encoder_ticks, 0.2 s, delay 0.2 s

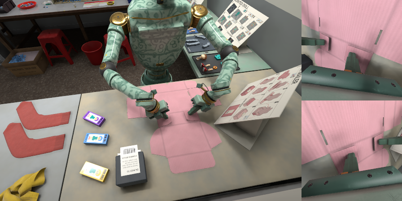R joints 80 21 -67 67 114 -88 64, 616 -55 25, 0 51 -86, 0 86 51, 0. L joints 81 26 -70 70 117 -86 61, 614 86 25, 1 -51 -86, 1 86 -51, 0. Torso joints 229. Base. Camera 989 -172 681, -60 6 -79, 15 99 -3
2955,2291,1281,2816,3348,1049,2773,0,2966,2349,1252,2848,3378,1068,2747,0,229,0,0,2048

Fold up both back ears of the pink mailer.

3043,2297,1245,2859,3391,952,2894,0,3056,2357,1215,2897,3413,973,2869,0,229,0,0,2048
